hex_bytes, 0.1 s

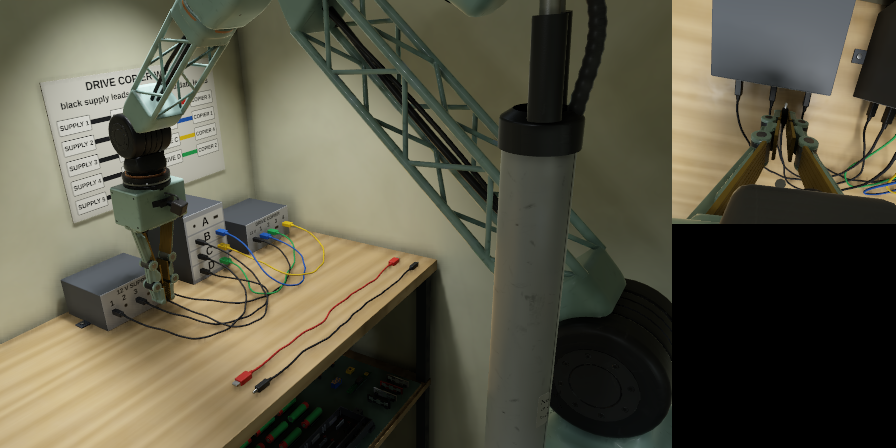R -395 551 1054, -5 100 2, 55 1 84, 10. Base. Camera 613, -2 37 93, 100 5 0

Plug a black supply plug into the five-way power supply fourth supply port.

82881280A8047FE818FFD800800800
